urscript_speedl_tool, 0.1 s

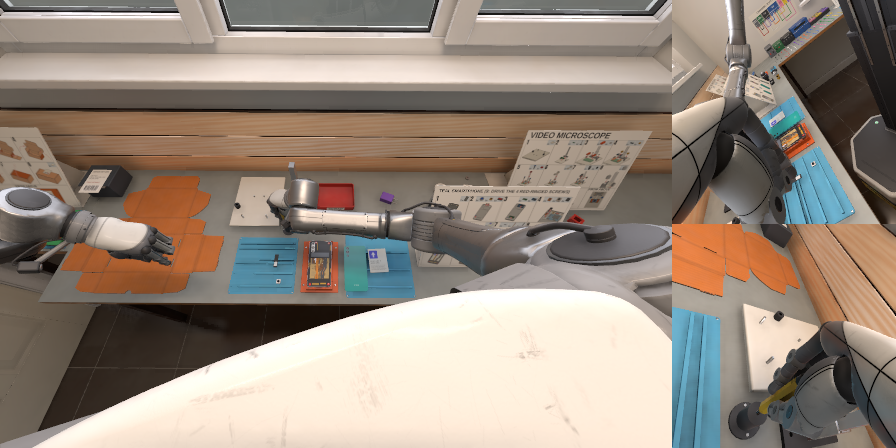R -180 737 455, 1 100 4, -82 -2 57, 4, tips 17 38 134, 26 59 135, 8 57 135, -11 38 70. L -406 554 217, 17 98 0, -98 17 0, 0, tips 23 -48 87, 19 -52 135, 6 -47 80, -11 -44 71. Base. Head -18 60. Camera 827, 0 87 50, 100 0 0

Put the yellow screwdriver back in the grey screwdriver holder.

speedl(in_tool([-0.003, 0.002, 0.012, 0.00, 0.00, 0.00]), a=5) # right
rq_move(255) # right
set_thumb([0.000, 0.000, 0.000]) # right
set_index([0.000, 0.000, 0.000]) # right
set_middle([0.000, 0.000, 0.000]) # right
set_ring([0.000, 0.000, 0.000]) # right
speedl(in_tool([-0.004, -0.004, 0.000, 0.00, 0.00, 0.00]), a=5) # left
rq_move(255) # left
set_thumb([0.000, 0.000, 0.000]) # left
set_index([0.000, 0.000, 0.000]) # left
set_middle([0.000, 0.000, 0.000]) # left
set_ring([0.000, 0.000, 0.000]) # left
set_base([0.000, 0.000, 0.00])
set_head([0.00, 0.00])
